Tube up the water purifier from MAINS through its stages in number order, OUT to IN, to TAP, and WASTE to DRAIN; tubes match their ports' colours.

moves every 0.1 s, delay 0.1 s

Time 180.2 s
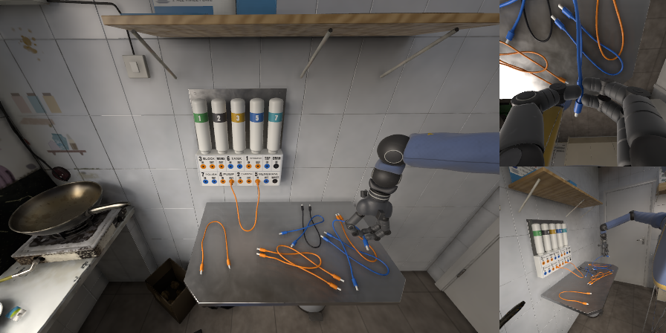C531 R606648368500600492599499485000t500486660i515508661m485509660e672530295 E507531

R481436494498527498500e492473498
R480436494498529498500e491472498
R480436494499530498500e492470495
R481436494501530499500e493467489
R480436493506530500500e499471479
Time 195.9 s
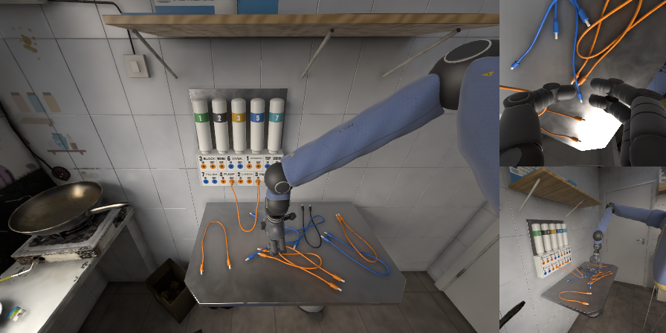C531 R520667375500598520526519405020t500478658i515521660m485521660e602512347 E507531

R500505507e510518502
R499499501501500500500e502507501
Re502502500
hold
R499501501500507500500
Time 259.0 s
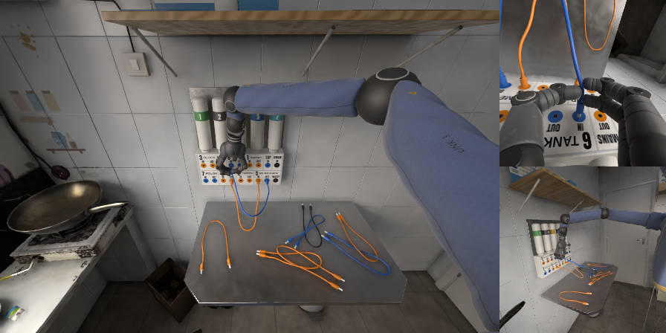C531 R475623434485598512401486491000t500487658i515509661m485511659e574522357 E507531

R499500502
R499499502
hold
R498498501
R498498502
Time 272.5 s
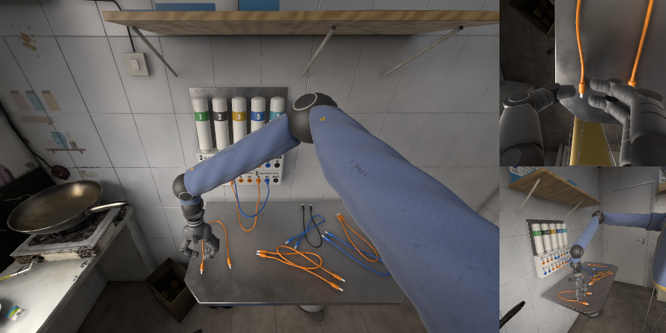C531 R447685369501600491600500509020t500478659i515521660m485521660e536537360 E507531

R499522503e500531503
R500516500
R500511499
R500505499
hold
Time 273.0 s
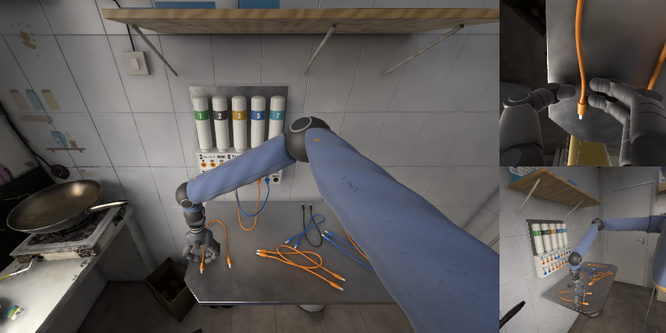C531 R446695372501600491599500510020t500478658i515520659m485521660e536550362 E507531

Ri500501502
hold
Ri500502503
R499501499t500500501
R499500499t500503501i500498502m500496500
Rt500504501i500497502m500495500
R500500499t500504500i500496501m500495500
Rt500504500i500496501m500495500
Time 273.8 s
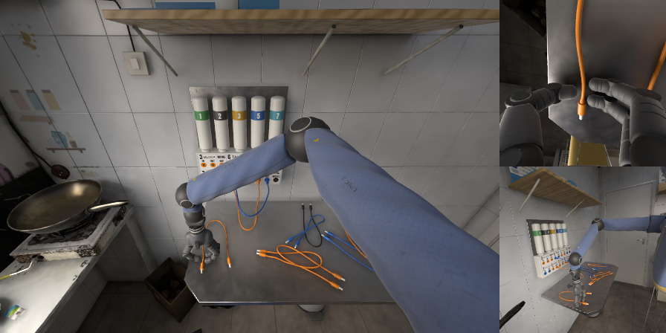C531 R446695372501600492599500510014t500481659i515518659m485518660e536550362 E507531

Rt500503500i500496501m500495500
Rt500503500i500496501m500495500
Rt500504500i500496501m500495500
Rt500504500i500496501m500495500
Rt500504500i500496501m500499500
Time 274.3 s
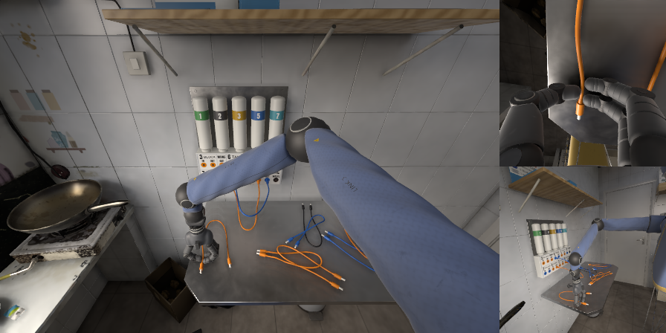C531 R446695372501600492599500510003t500486659i515512659m485511660e536550362 E507531

Rt500500499i500496500
Rt500499499i500495500
Ri500495500
Ri500495500
Ri500495500
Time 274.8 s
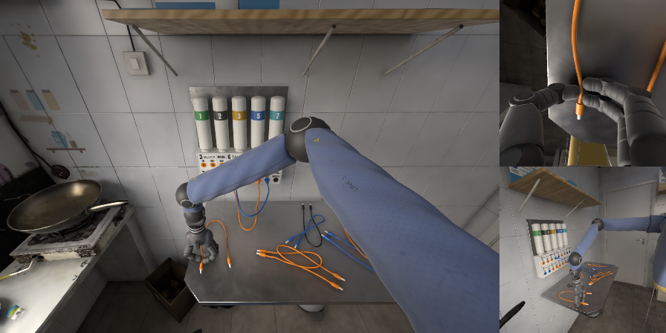C531 R447695372501600492599500510002t500485659i515508660m485510661e536550362 E507531

hold
Rt500502499i500499500m500498499
Rt500504498i500499499m500497498
Rt500505498i500498499m500496498
R499500499
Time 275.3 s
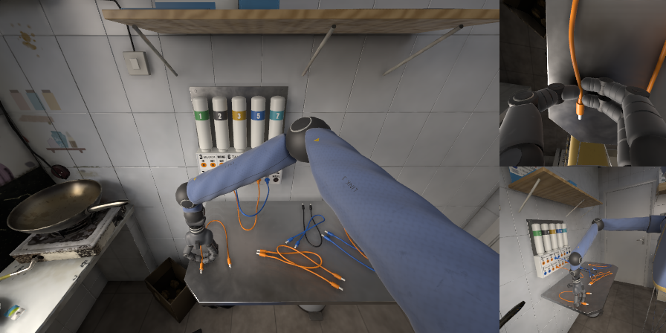C531 R446695372501600492599500510001t500484659i515507659m485510660e536550362 E507531

R500495499
R500490499
R500483499
R499478499
R499475499t500503499i500498499m500498499
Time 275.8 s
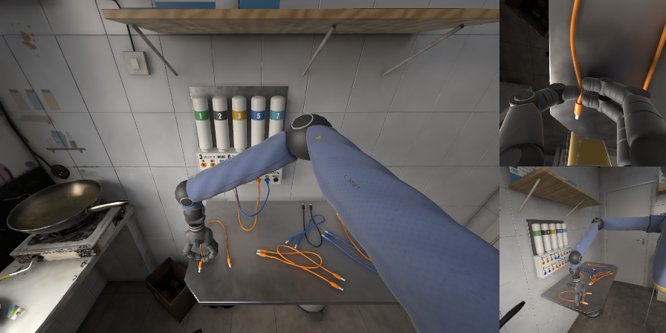C531 R447692372501600492599500510001t500485659i515508660m485509660e537547362 E507531

R500477499
R500485499
hold
hold
hold
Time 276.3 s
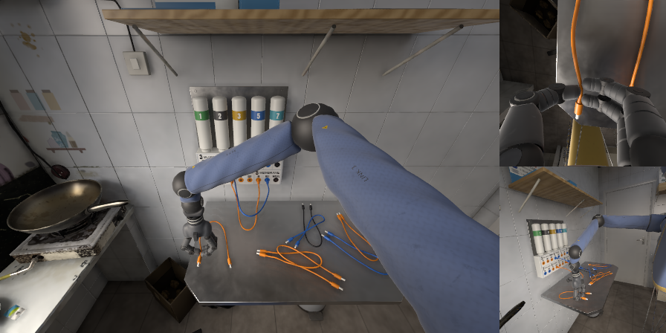C531 R446683372501600492599500510001t500485659i515508660m485509660e539541361 E507531

hold
R500482499
R501464498
R508449497500502500500
R514443494500505499500
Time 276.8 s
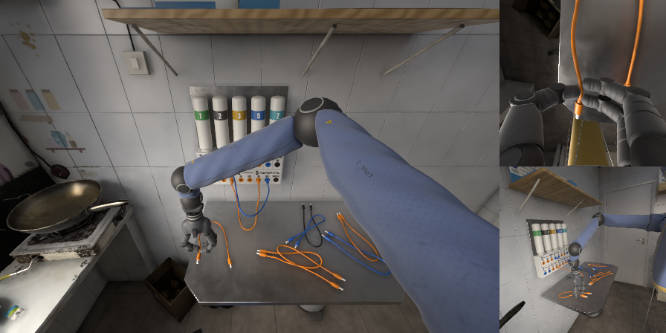C531 R447676371501600492599500510001t500485659i515508660m485509660e541536360 E507531

R520438494500510498500t500503498i500497499
R522438493499516498500
R523439492499523498500t500504498m500497499e533468492
R523438493499528497500e533469491
R523438493498531497500i500496498e533473490
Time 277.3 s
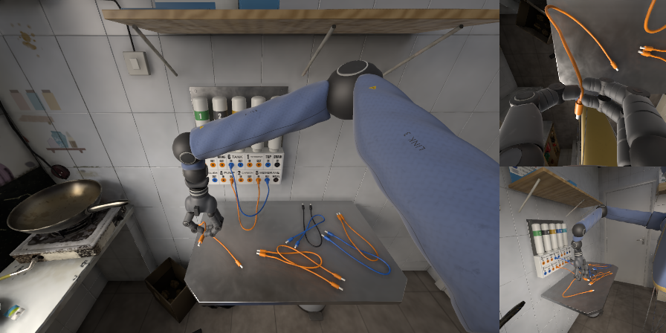C531 R457644369501600492599498487001t500485659i515508661m485509660e556518357 E507531

R523439492498532497500e533476489
R523438492499532497500e533476487
R523438493500533498500e534475485
R523439491504533499500e536473482
R524438491508533500500e538470478
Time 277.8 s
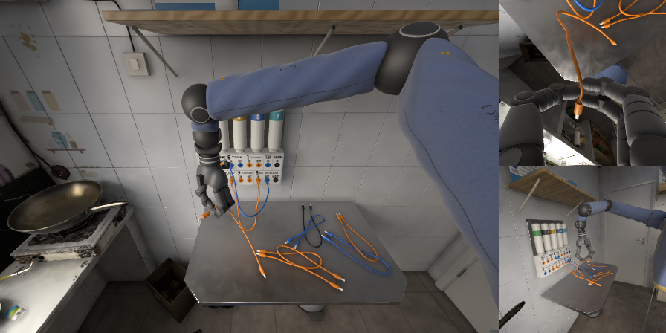C531 R469612365499600491576495435000t500485659i515508661m485509660e575503350 E507531

R526440490510532502500e541471475
R530444490509532504500e545472471
R540457490506531505500e552463459
R550470490503530506500e559461449
R556486494500530507500e564474450
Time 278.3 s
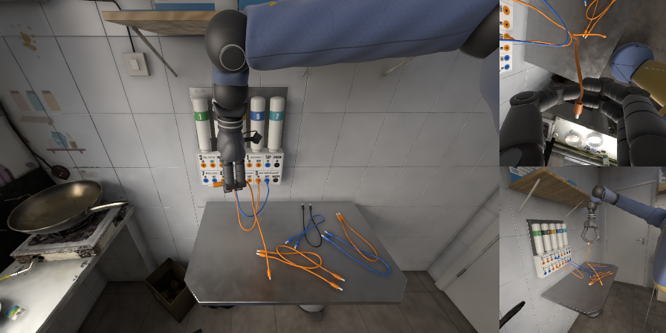C531 R486583361492599509525510404000t500485659i515508661m485509660e599485334 E507531

R556500502496531509500e565501464
R536515523493531509500e544524492
R509525545491531508500e516536518
R487530557490531507500e494538532
R479529556491531507500e488537532
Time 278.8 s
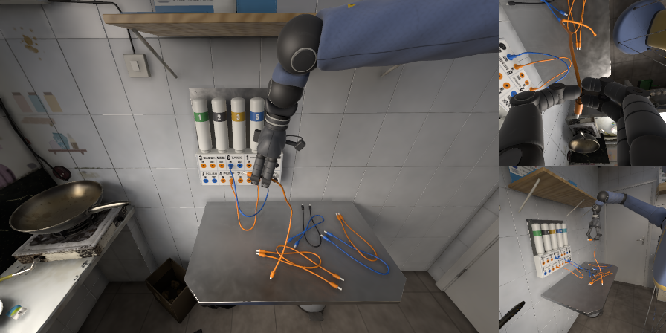C531 R506585371482598508468502405000t500485659i515508661m485509660e621487324 E507531

R478528553492531507500e486537531
R480527552492531506500e484537530
R480528553493532506500e480537530
R479531553494532505500e479538528
R479537549495530505500e478540527
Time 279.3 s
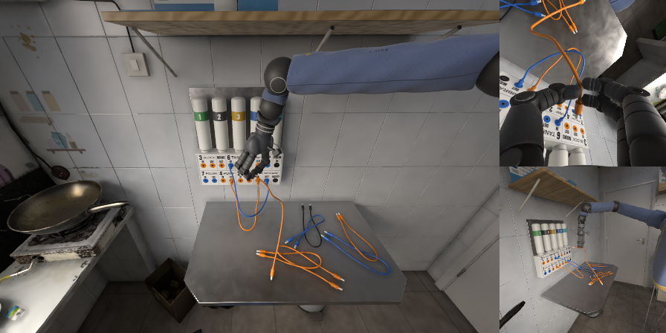C531 R498601399474597503422481440000t500485659i515507661m485509660e613506339 E507531

R481544542495529504500e482543524
R486552530498524503500e488544520
R490558520500518502500e495547516
R491555518502512501500e493548515
R490547521502506501500e488543514
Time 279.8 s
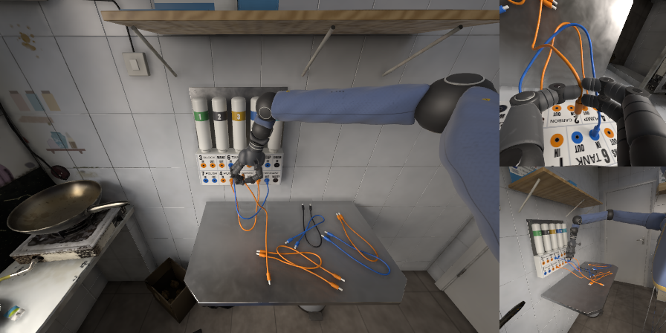C531 R491627419471595508405472484000t500485659i515507660m485509660e605527350 E507531

R489534523
R490521521
R492511516
R494506510
R497503505
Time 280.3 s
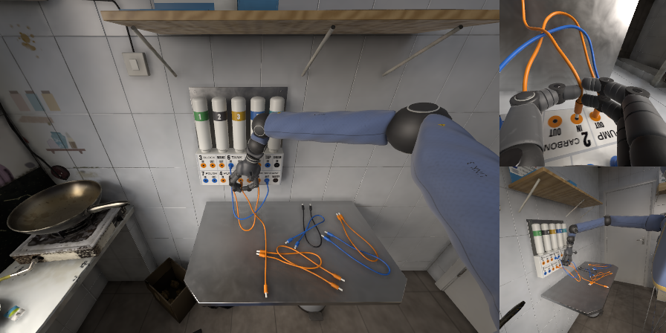C531 R487644430470595510405472489000t500485659i515507660m485509660e597540356 E507531

hold
hold
R498500499500501499500
hold
hold
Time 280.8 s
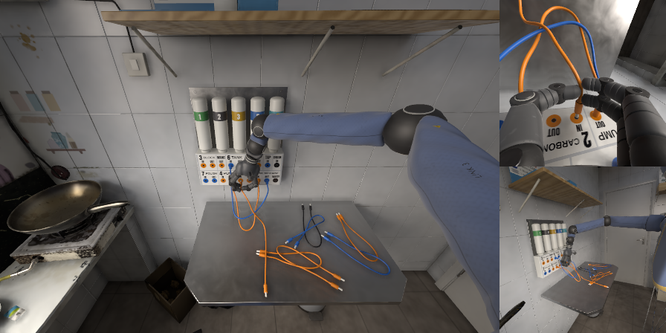C531 R486645432470595511405472489000t500485659i515507660m485509660e596541356 E507531

hold
R499500502
R498501504
R497502504
R497502504
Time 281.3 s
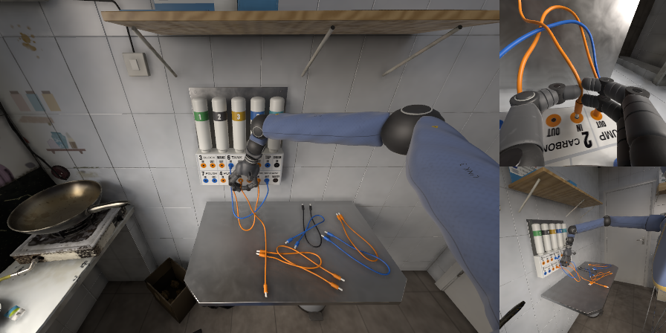C531 R486645433471595511405472489000t500485659i515507660m485509660e596541357 E507531

R498502503
hold
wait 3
R499499500
R500499501
hold
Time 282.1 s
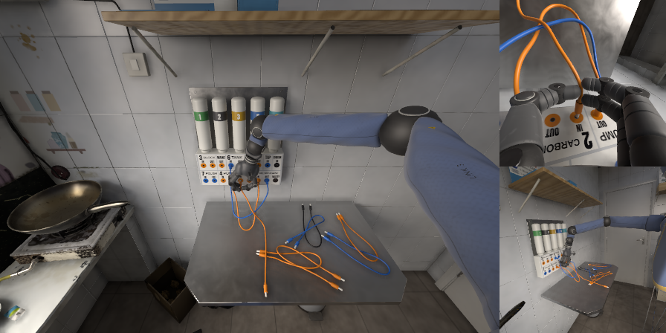C531 R486646434470595511405472488000t500485659i515507660m485509660e595542357 E507531

R499500501
R498501502
R498501502
R498501502
R498501502
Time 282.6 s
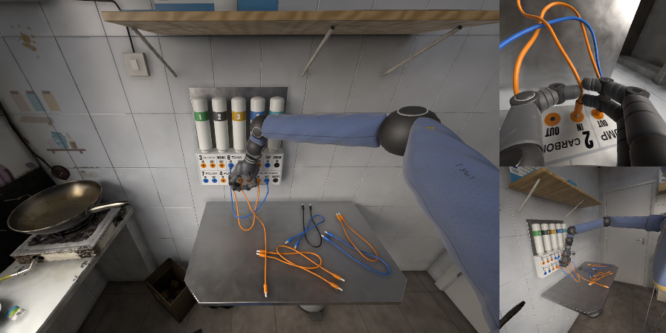C531 R486646435471595512405472488000t500485659i515507660m485509660e594542357 E507531

R499501503
R500500503
R500498503
R499498503
R499498503
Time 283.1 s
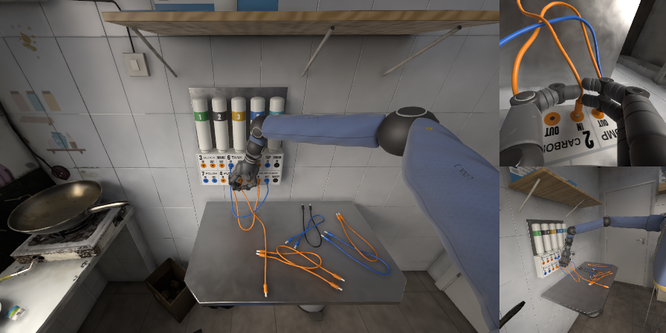C531 R486647436470595512405472488000t500485659i515507660m485509660e594543358 E507531

hold
hold
hold
hold
hold
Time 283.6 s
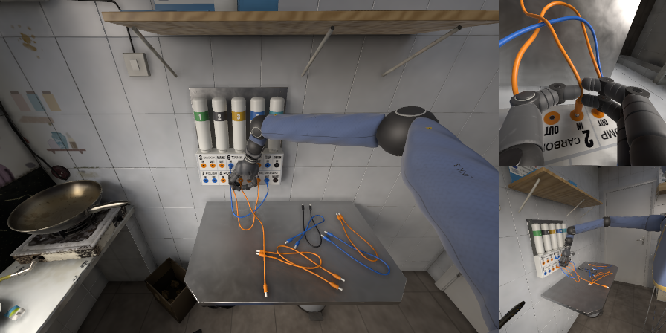C531 R486646436471595512405472488000t500485659i515507660m485509660e594543358 E507531

hold
R499498502
R499497502
R499497504
R499498505
R499500506t500504498
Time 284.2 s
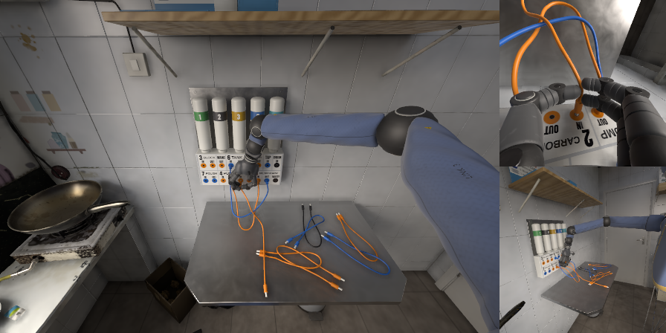C531 R486646436471595512405472488000t500486659i515507660m485509660e593542358 E507531

R499501506
R499500506
R500498507
R500498508
R500499509
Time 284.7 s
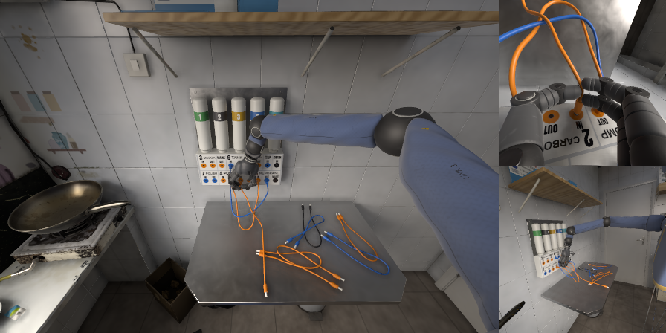C531 R485647438471595512405472488000t500486659i515507660m485509660e592543359 E507531

hold
hold
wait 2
R500501505
R500503503
R499503504
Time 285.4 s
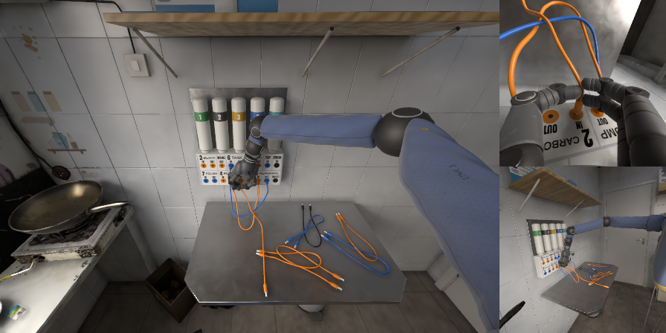C531 R485647438470595512405472488000t500486659i515507660m485509660e592544359 E507531

R499501506m500496499
R500501507t500504498
R502502508
R502502509e491498502
R500501509
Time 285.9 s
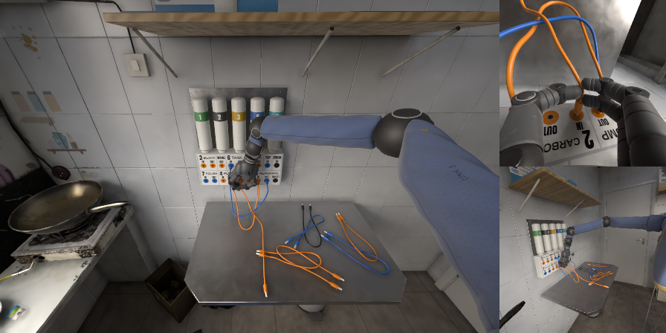C531 R485648439470595512405472487000t500487658i515507660m485509659e592544359 E507531

hold
hold
hold
R501501505
R501501503t500503498
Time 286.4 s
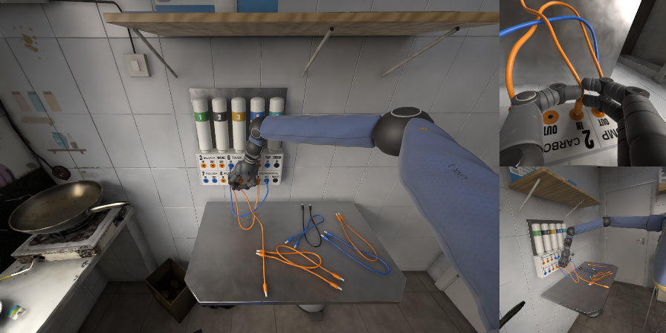C531 R485648439470595513405472487000t500487658i515507660m485510659e592543359 E507531

R500501503t500501499i500500499m500498500
Rt500498500i500505500m500503501
Rt500496500i500508500m500506501
Rt500496501i500508500m500506501
Ri500506500m500504500
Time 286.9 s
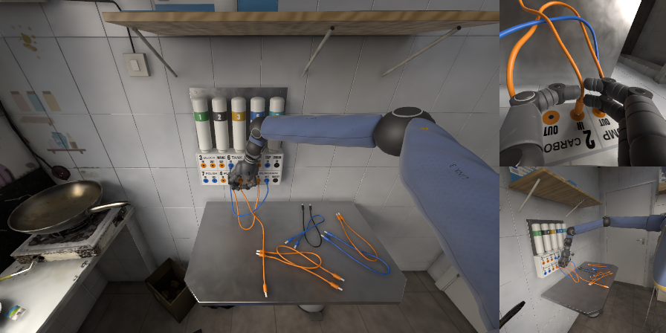C531 R485648439470595512405472488005t500485658i515511660m485513660e592543358 E507531

Rt500499500i500503500
Ri500501500m500501499
R499498500498501498500i500499500
R499498500501499493500
R499497499505497487500
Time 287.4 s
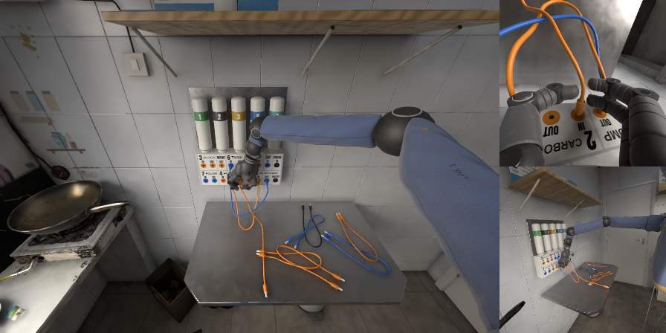C531 R485648438471595512405472488012t500483658i515517660m485517660e592543358 E507531

R499497497508496482500m500499500
R499498496509495479500
R499497497509492479500m500498500
R500497498508489480500m500499501
R501499498505485483500e464482500
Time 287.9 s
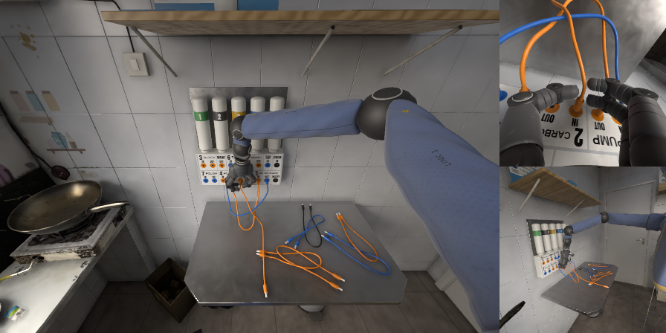C531 R487647438496597525403503476011t500482658i515516660m485516659e577531359 E507531

R501501498503482486500m500500501
R502501499502484489500
R501502499501488492500
R501501499500493495500
Rm500502501
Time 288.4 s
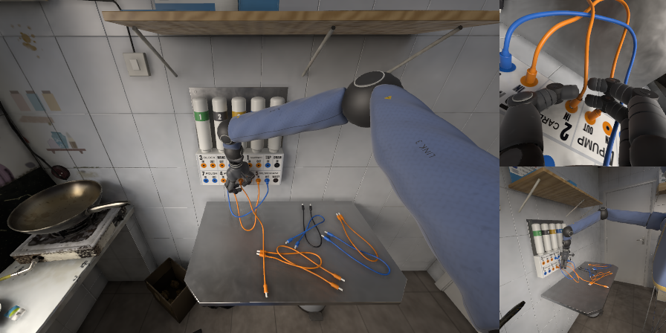C531 R488647438509594532415524453010t500482659i515516660m485514659e567524358 E507531

Rm500503502
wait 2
Rm500503501
R499500499t500505500i500495500m500496500
hold
R499500500t500505500i500494500m500495500
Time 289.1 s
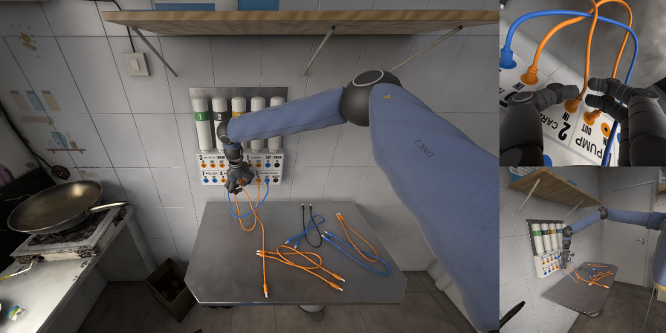C531 R488647438509594532417525451009t500484659i515516660m485514660e566524358 E507531

R499500504t500504500i500494499m500495500
R499500507t500499499i500494499m500495500
R499499509i500499499m500495500
R499499510t500503498i500496498m500497498
R499499511
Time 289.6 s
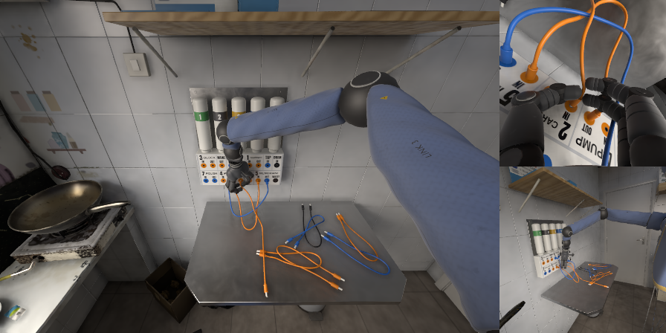C531 R487647440509594532417525450002t500486658i515513661m485510661e565524359 E507531

R500500511
R500500512
R501500512
R501500510
R501500508
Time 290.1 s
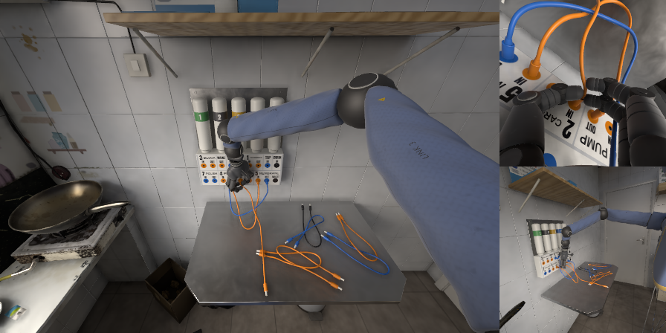C531 R488647443509594532417525450001t500490657i515513660m485512660e564525360 E507531

hold
hold
R500500502
R499499498i500496499
R499499497t500498500i500499499m500498499
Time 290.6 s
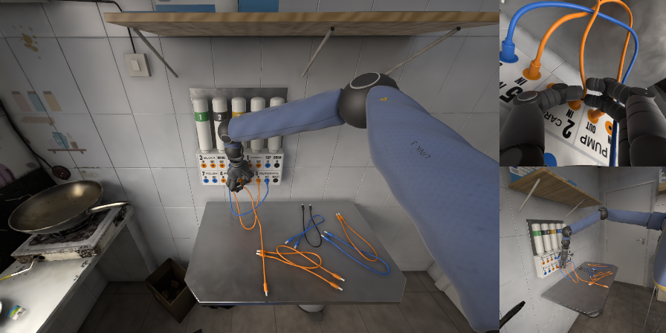C531 R488646442509594533417525450000t500490657i515513660m485512660e565525360 E507531

Rt500493501i500504500m500505500
Rt500490502i500507500m500509500
Rt500491501i500506500m500510500
Ri500504500m500510501
Ri500503500m500509502
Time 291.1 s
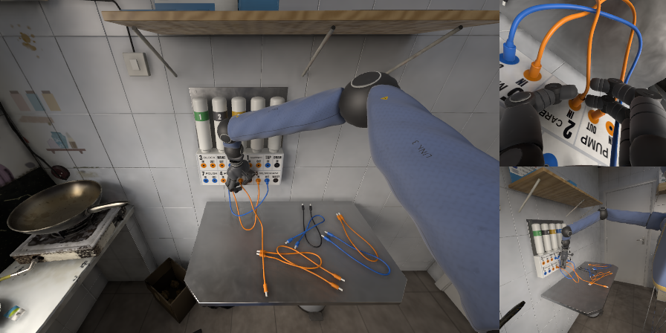C531 R488646441509594532417525451016t500479659i515520660m485516658e565524359 E507531

Rm500509502
R497497496m500509503
R497486487i500499500m500509503e501490497
R497472476m500509503e506479493
R498458464i500498500e512469489
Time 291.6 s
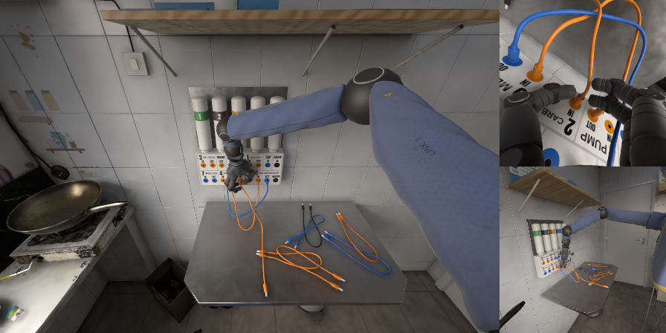C531 R488643438510594532417525451022t500478658i515522660m485523660e566522357 E507531

R500451459500498500500m500502501
R502444462498489500500m500498500
R505443467496479500500m500495499
R510456464495470500500m500495499e546472478
R513472456495464501500m500496499e554481478
